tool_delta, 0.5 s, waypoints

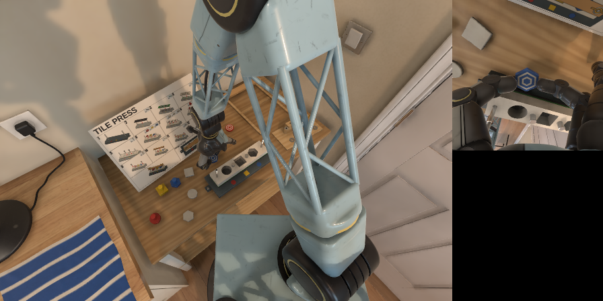R -52 790 446, 1 100 2, 55 -3 83, 30, tips 0 -29 158, 30 109 168, 0 24 160, -30 109 168. Base. Head 1 59. Camera 1646, 0 85 52, 100 0 0

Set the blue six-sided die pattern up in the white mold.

R424572464501501446485t500505498i500488507m500493498r500489507 B500500500
